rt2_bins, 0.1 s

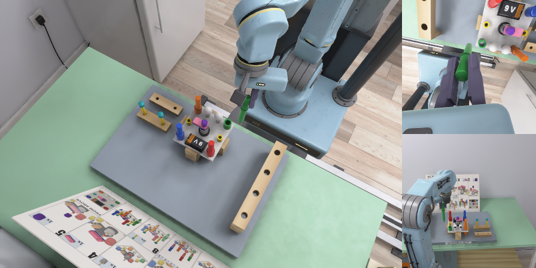R 365 -67 257, 29 12 -95, 40 -92 1, 13. Camera 713 26 852, -35 -20 -91, -51 86 1

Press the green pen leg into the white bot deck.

0 127 122 123 128 128 128 253
